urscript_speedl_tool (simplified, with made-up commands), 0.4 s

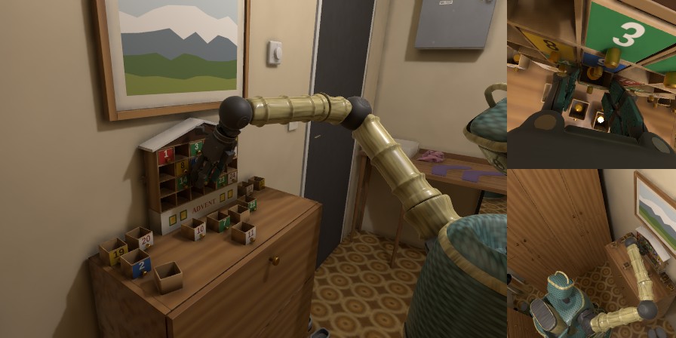R -135 315 866, -40 87 29, 58 0 81, 51. Camera 468, 1 32 95, 100 -3 0

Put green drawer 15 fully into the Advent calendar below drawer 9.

speedl(in_tool([-0.012, -0.002, -0.003, 0.00, 0.00, 0.00]), a=5)
rq_move(116)
